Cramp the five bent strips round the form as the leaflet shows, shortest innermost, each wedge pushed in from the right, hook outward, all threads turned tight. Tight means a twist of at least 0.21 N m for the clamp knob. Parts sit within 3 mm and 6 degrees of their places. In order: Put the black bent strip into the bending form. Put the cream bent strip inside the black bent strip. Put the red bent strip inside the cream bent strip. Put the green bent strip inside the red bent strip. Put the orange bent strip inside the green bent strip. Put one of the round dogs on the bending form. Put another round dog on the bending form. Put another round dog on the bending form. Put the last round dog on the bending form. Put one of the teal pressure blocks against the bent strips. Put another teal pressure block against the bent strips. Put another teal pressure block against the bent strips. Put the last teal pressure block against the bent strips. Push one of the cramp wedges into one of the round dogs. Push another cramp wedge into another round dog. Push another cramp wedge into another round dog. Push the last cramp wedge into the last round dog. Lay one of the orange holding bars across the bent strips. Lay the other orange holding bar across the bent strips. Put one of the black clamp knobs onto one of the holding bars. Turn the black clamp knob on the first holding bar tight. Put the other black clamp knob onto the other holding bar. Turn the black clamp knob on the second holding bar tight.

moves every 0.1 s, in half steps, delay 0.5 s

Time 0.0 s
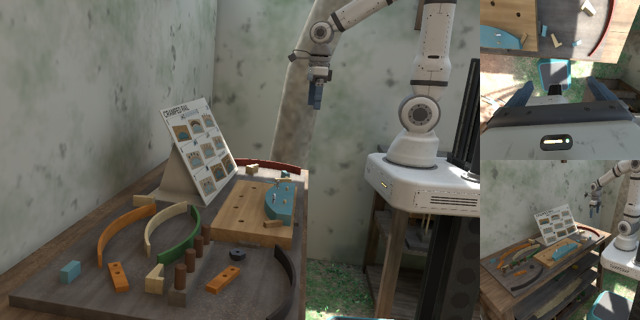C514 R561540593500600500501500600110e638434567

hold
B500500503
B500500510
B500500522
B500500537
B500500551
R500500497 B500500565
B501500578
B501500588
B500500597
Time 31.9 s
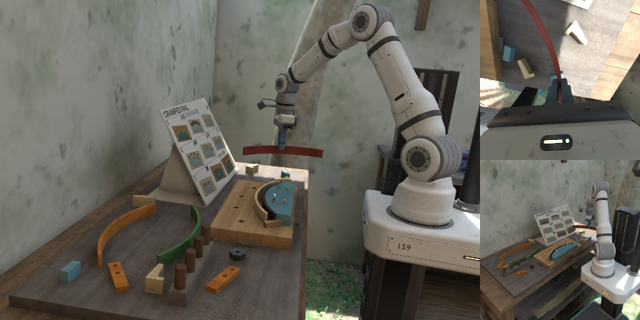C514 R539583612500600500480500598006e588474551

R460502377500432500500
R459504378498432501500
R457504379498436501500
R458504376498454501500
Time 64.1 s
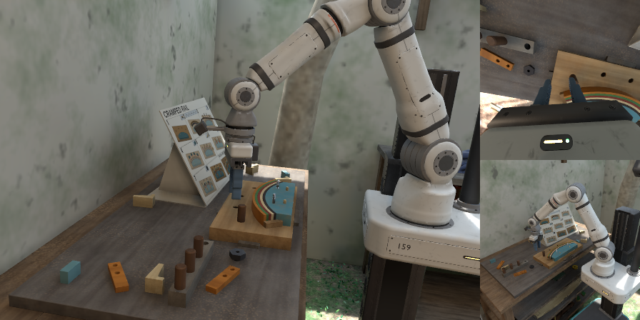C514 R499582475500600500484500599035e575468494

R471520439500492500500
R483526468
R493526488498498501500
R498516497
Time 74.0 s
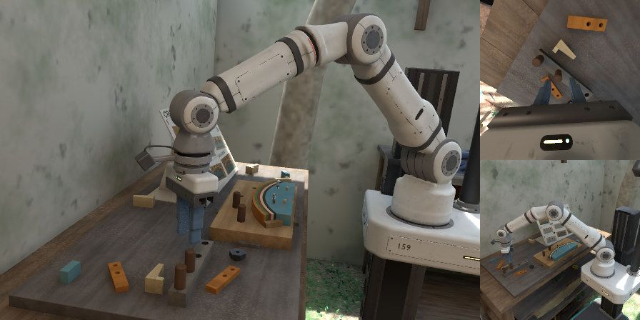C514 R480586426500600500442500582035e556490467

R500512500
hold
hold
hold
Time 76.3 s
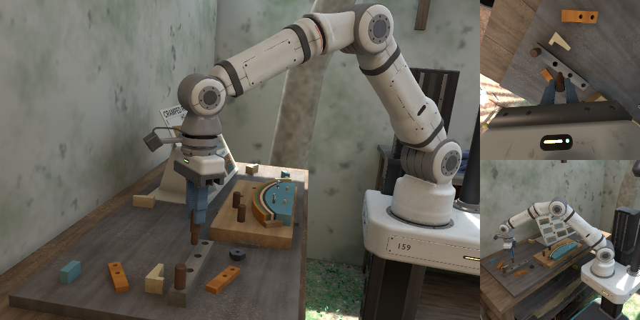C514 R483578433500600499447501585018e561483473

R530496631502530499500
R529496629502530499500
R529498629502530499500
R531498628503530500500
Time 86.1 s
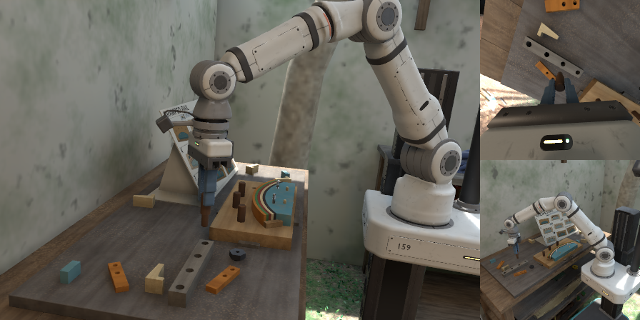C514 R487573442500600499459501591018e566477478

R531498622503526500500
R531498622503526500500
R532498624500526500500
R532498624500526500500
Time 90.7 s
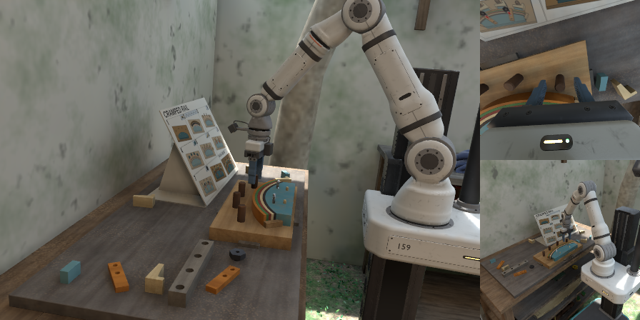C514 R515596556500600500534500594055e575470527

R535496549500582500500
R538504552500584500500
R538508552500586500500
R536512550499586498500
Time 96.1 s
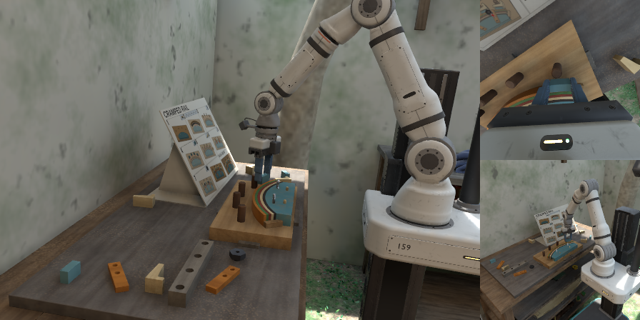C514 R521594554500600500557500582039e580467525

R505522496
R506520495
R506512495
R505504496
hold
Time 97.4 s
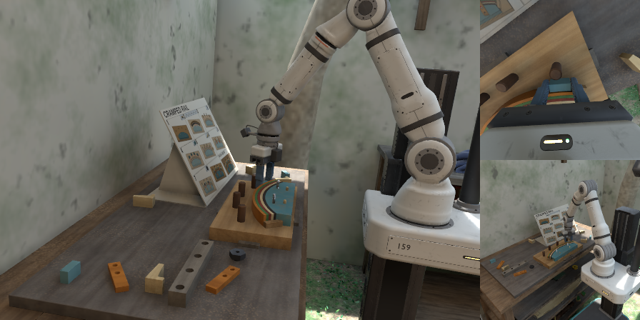C514 R523599552500600500558500581047e577469526

R505440514500508500500
R513440533500526500500
R525456559500554500500
R533476576500576500500
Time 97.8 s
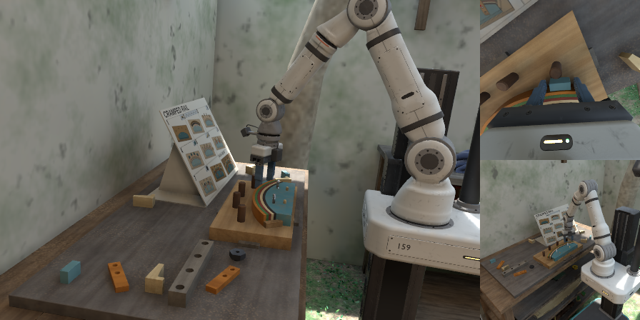C514 R523598552500600500558500582054e578468526

R535488584500586500500
R535496584500590500500
R535500584500590500500
R535500584500590500500
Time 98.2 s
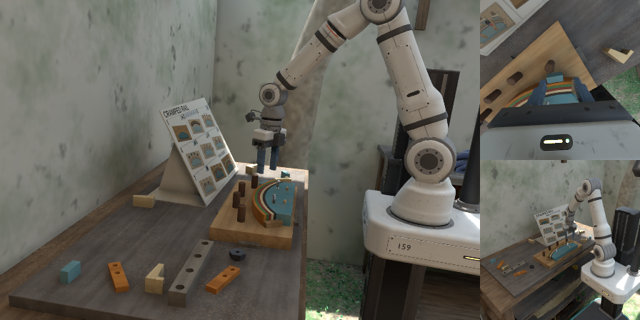C514 R524587557500600500569500573054e585465524

R538502585502590499500
R535504584502590499500
R535504584500590500500
R535508584500590500500
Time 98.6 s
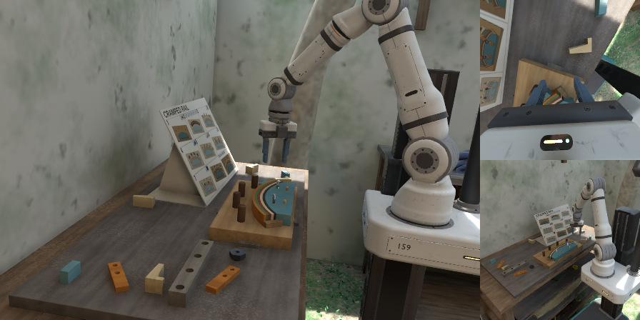C514 R532584575499600499598501518054e589465530

R536512583500590500500
R532526574502582499500
R525546559502568499500
R514556537500546500500
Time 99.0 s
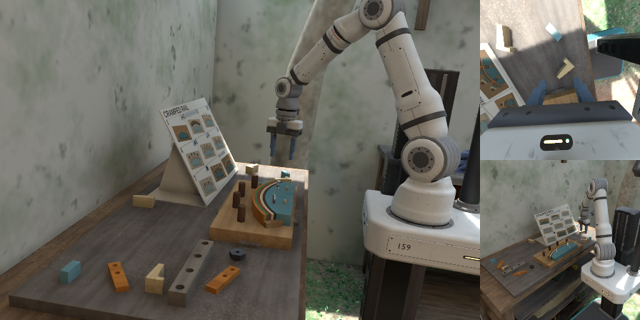C514 R539585593499600500588500453054e590467538

R506548518500522500500
R501528504
R500512500
hold
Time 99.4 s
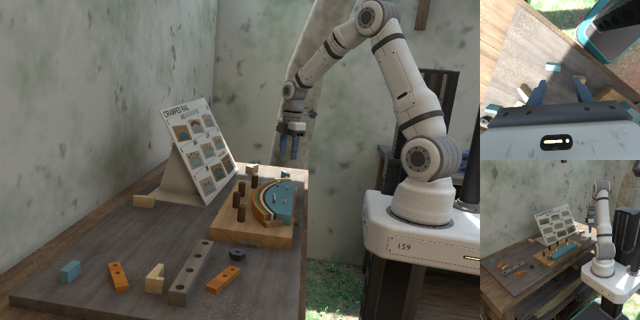C514 R547589610500600500545500410054e590472549

R500500500500502500500
hold
hold
R498514501
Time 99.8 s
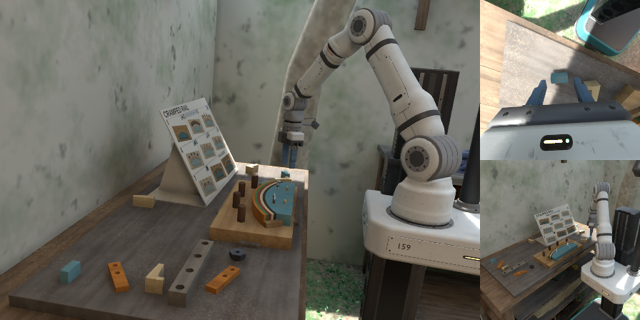C514 R548598614500600500530500405054e588477555

R497528502
R497534502
R498532501
R499528498
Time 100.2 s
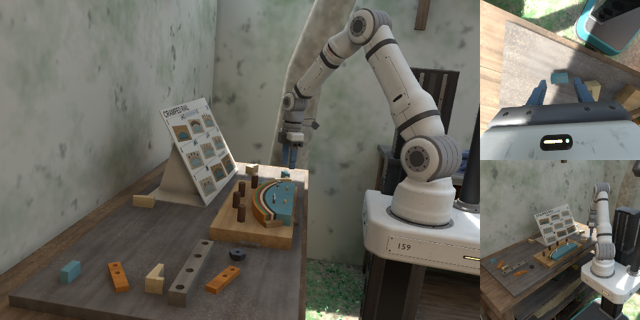C514 R548598614500600500530500404054e588477556

R500520500
R500510500
hold
hold
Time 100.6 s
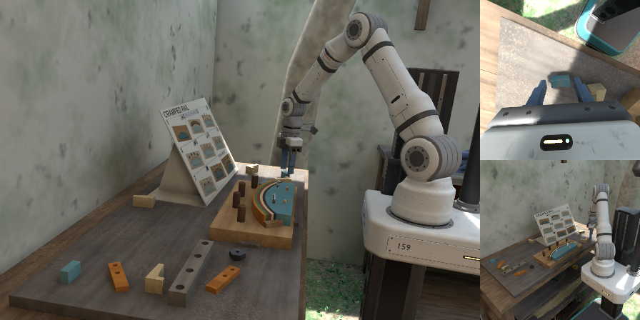C514 R547604614500600500530500404054e586479558

hold
R500500500500500500460
R500500500500500500460
R500500500500500500460
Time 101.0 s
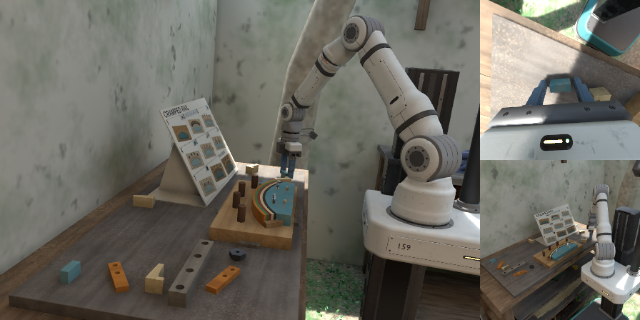C514 R547607614500600500530500404054e585481560

R500498500500500500460
R499498498500500500460
R499500498500500500490
R502490499500500500490
R502470499500500500490
R499444496500496500500
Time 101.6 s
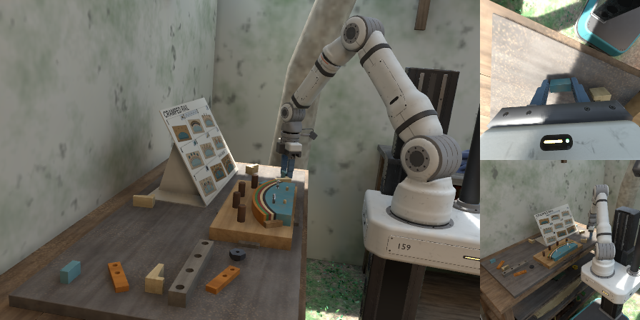C514 R547607614500600500530500404040e585481560

R494420489500490500500
R488416471500474500500
R477430447500452500500
R468452426500432500500
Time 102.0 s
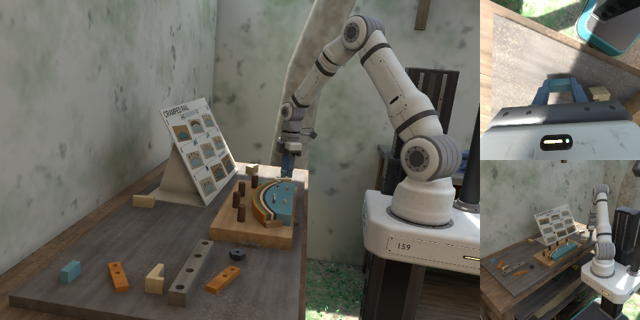C514 R547606614500600500530500404039e585481560

R464472417499422498500
R460484412499416498500
R459490411500416500500
R459492411500416500500
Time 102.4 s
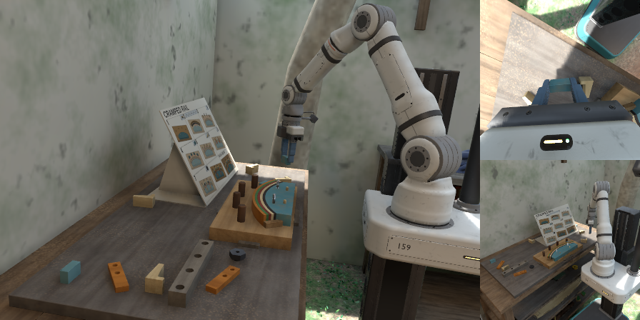C514 R546590610499600500543500410039e589474552

R460494409498416501500
R459496411498416501500
R460494412500416500500
R460494412500416500500
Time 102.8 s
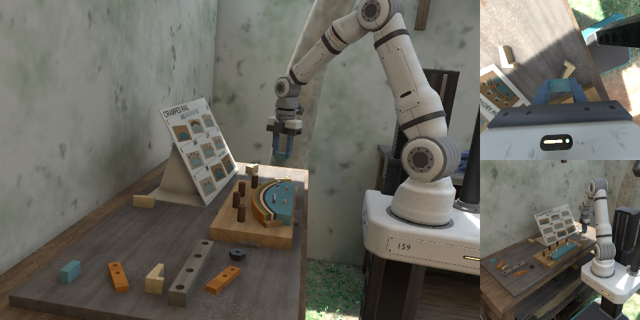C514 R537584592500600500585500448039e589468540

R459496411497416500500
R459498411497416500500
R459498411500416500500
R459502411500418500500
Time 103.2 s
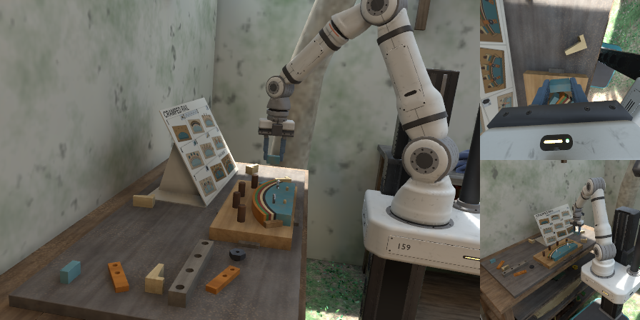C514 R529583573500600500600500507039e588465531

R460510412498422501500
R465526426498438501500
R476542446500462500500
R486548468500482500500
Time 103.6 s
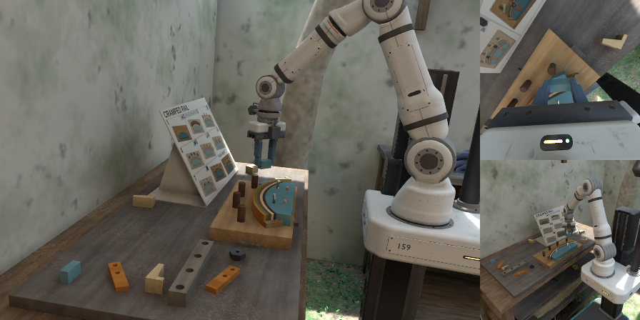C514 R520582554500600500577500564039e586464523

R493542488
R499526498498498501500
R500512500
hold
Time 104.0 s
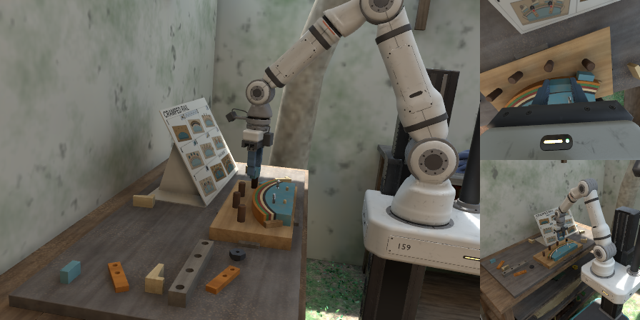C514 R513586537500600500536500593039e581465517

hold
hold
R501508502
R503518500
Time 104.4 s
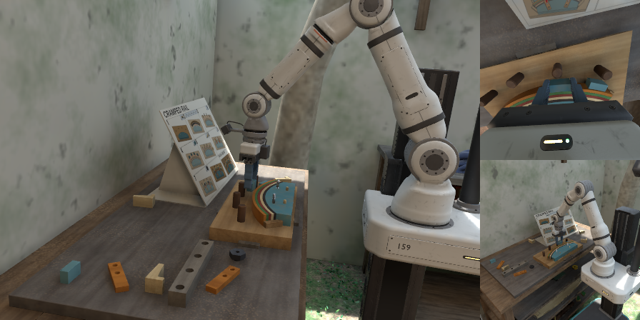C514 R511594534500600500531500595039e575468517

R504524499
R506522498
R506514498
R508508497
hold
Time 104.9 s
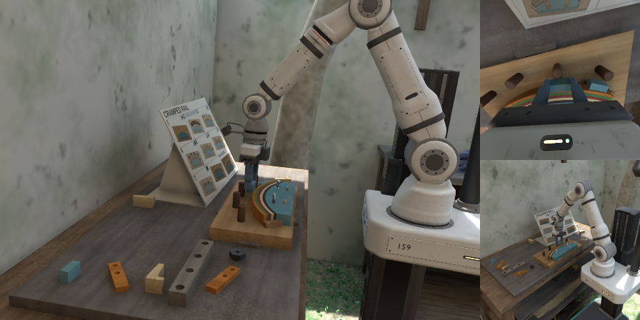C514 R511595534500600500531500595039e575468517

hold
R504500499499500498515
hold
hold
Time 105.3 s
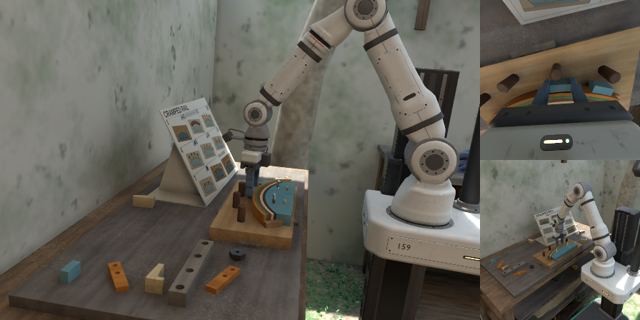C514 R513599534500600500531500595039e573469517

R500500500
R500498500
R500484500
R500468503
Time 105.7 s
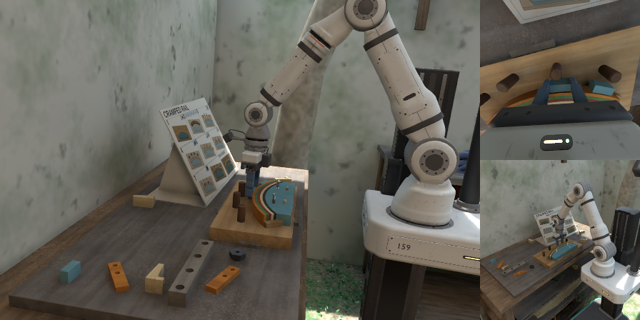C514 R513599533500600500531501595044e573469517

R500452513500502500500
R502444529502506499500
R503448563499524496500
R506460596495542491500
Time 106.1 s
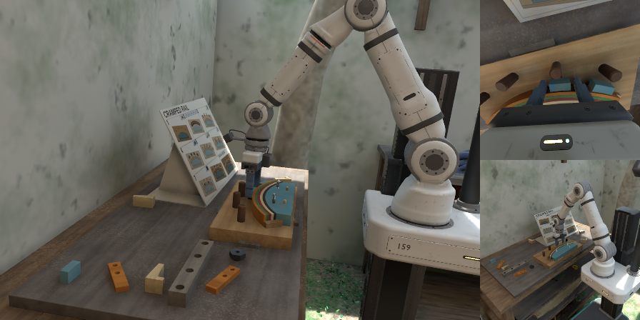C514 R513599533500600499531501595054e573469517

R506476616490562487500
R506488619489576486500
R504496616486582485500
R504500616485582487500
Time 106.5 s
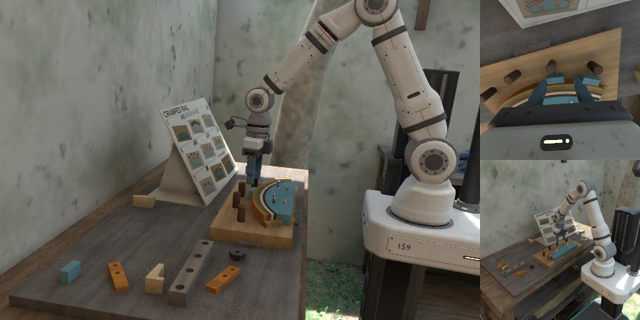C514 R513589538500600500535500594054e578466517

R502502617483582491500
R501504616482582493500
R498506615482582496500
R495508615482582499500
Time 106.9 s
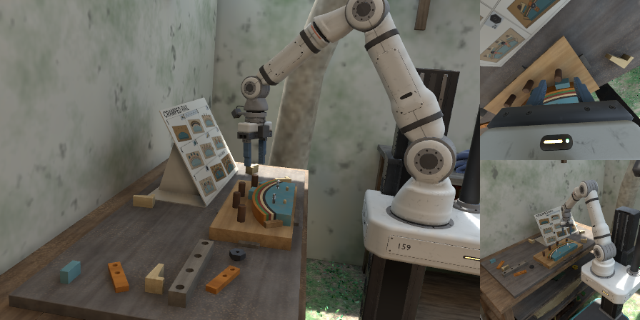C514 R515584562507599490574501567054e577469528

R492508617482582503500
R486508619482582506500
R482508620485582509500
R473510622486582511500
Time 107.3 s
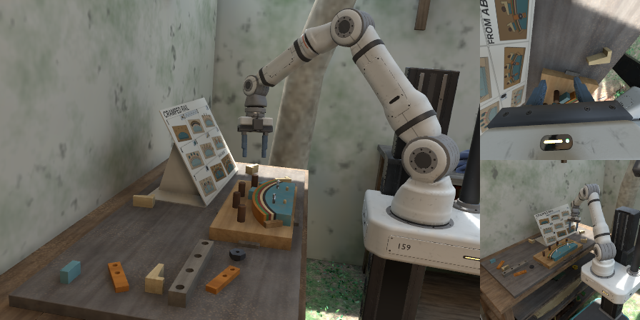C514 R515585587503596473599500512054e574479546

R460510619488584514500
R444512614489582516500
R427512602492576516500
R415514586495568516500
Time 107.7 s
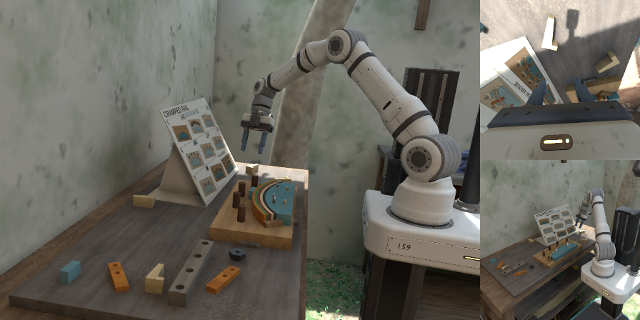C514 R513586612481591464588500453054e575490564

R410520554497548512500
R417524526500530507500
R442528510502514503500
R468526502502506503500
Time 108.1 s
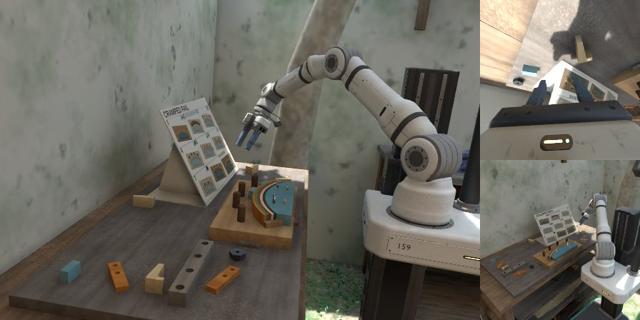C514 R504589637454585475547499412054e577503576

R489518499
hold
hold
hold
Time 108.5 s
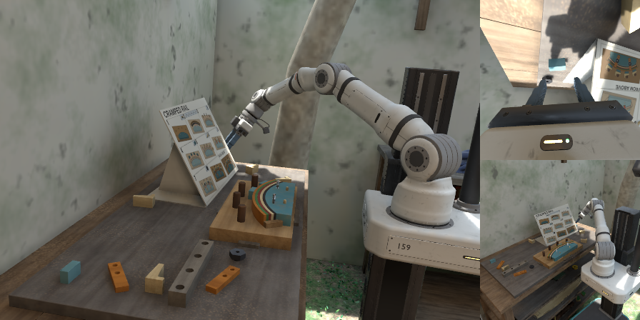C514 R487593647443581489517499401054e572515580

hold
hold
R497514500
R493528500
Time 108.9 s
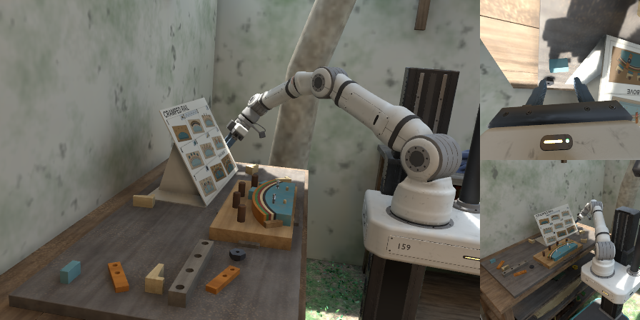C514 R485597647442581491515500401054e570518580

R493538500
R497536500
R502530499
R500522500
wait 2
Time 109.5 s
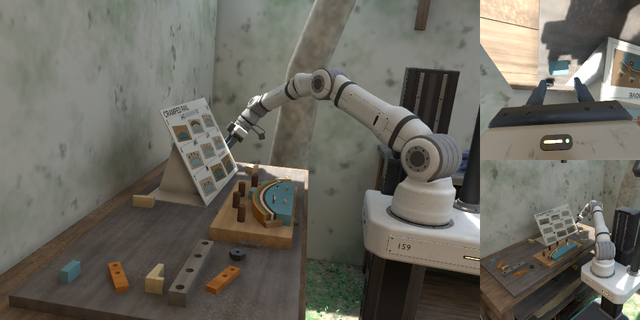C514 R484599647442581491516500401054e569520581

hold
hold
R502500499500500500460
R500500497500500500460
